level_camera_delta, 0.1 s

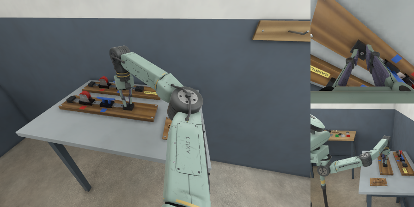R -153 395 574, 0 100 0, -91 0 -42, 20. Base. Camera 467, 0 58 81, 100 0 0

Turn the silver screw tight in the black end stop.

R501507500501501500500 B500500500
